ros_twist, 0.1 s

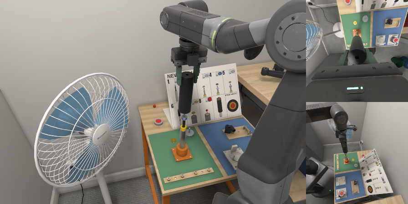R 356 -278 399, 1 0 -100, -77 -64 0, 50. Base. Camera 167 347 765, 38 -72 -58, -89 -45 -3

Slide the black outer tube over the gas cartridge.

twist: {linear: {x: 0.002, y: -0.002, z: -0.070}, angular: {x: 0.00, y: 0.00, z: 0.00}}
gripper: {position: 0.040}
cmd_vel: {linear: {x: 0.000, y: 0.000}, angular: {z: 0.00}}
